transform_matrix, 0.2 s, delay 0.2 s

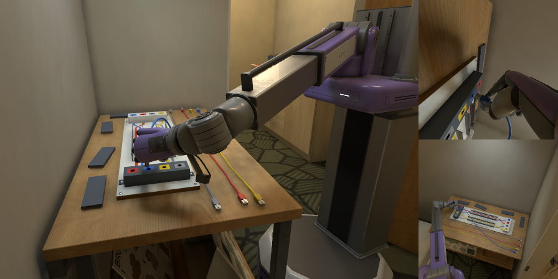R 818 125 68, -13 -87 -47, 99 -15 0, 0, tips 17 41 122, 16 64 122, 7 33 70, -8 29 64, -17 31 56. Base. Camera 943 770 349, -38 -86 -35, -91 41 0
matrix: 0.069 0.989 -0.131 0.818 0.462 -0.148 -0.874 0.125 -0.884 -0.001 -0.467 0.068; gripper: 0.000; thumb: 0.017 0.041 0.122; index: 0.016 0.064 0.122; middle: 0.007 0.033 0.070; ring: -0.008 0.029 0.064; little: -0.017 0.031 0.056
base: 0.000 0.000 0.000

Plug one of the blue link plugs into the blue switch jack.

matrix: 0.020 0.984 -0.179 0.819 0.405 -0.172 -0.898 0.126 -0.914 -0.054 -0.402 0.065; thumb: 0.019 0.060 0.113; index: 0.019 0.045 0.117; middle: 0.007 0.032 0.070; ring: -0.008 0.029 0.063; little: -0.016 0.031 0.057
